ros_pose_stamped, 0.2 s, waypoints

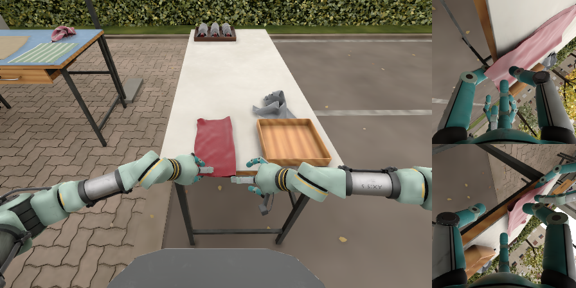R 499 -97 847, 52 53 -67, 46 48 74, 73, tips 0 -45 147, 39 22 147, -39 22 147. L 539 43 839, 53 -51 -67, 84 39 36, 21, tips 0 19 147, 16 -9 147, -17 -9 147. Base. Head 0 45. Camera 107 0 1397, 71 0 -71, 0 -100 0
right_pose: {position: {x: 0.4993, y: -0.0969, z: 0.8471}, orientation: {x: 0.342, y: 0.847, z: 0.377, w: 0.155}}
right_gripper: {position: 0.0734}
right_thumb: {thumb_x: 0.0000, thumb_y: -0.0448, thumb_z: 0.1466}
right_index: {index_x: 0.0391, index_y: 0.0221, index_z: 0.1468}
right_middle: {middle_x: -0.0386, middle_y: 0.0220, middle_z: 0.1469}
left_pose: {position: {x: 0.5389, y: 0.0428, z: 0.8391}, orientation: {x: 0.548, y: 0.733, z: -0.051, w: 0.400}}
left_gripper: {position: 0.0212}
left_thumb: {thumb_x: 0.0000, thumb_y: 0.0187, thumb_z: 0.1468}
left_index: {index_x: 0.0156, index_y: -0.0092, index_z: 0.1468}
left_middle: {middle_x: -0.0167, middle_y: -0.0091, middle_z: 0.1467}
base: {forward: 0.0000, left: 0.0000, turn_left: 0.000}
head: {pan: 0.002, tilt: 0.784}

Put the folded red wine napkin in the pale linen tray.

right_pose: {position: {x: 0.4993, y: -0.0970, z: 0.8471}, orientation: {x: 0.342, y: 0.847, z: 0.377, w: 0.155}}
right_gripper: {position: 0.0739}
right_thumb: {thumb_x: 0.0000, thumb_y: -0.0451, thumb_z: 0.1467}
right_index: {index_x: 0.0394, index_y: 0.0222, index_z: 0.1468}
right_middle: {middle_x: -0.0388, middle_y: 0.0222, middle_z: 0.1469}
left_pose: {position: {x: 0.5374, y: 0.0446, z: 0.8392}, orientation: {x: 0.548, y: 0.733, z: -0.050, w: 0.400}}
left_gripper: {position: 0.0124}
left_thumb: {thumb_x: 0.0000, thumb_y: 0.0137, thumb_z: 0.1467}
left_index: {index_x: 0.0121, index_y: -0.0073, index_z: 0.1465}
left_middle: {middle_x: -0.0121, middle_y: -0.0071, middle_z: 0.1466}
head: {pan: 0.003, tilt: 0.784}
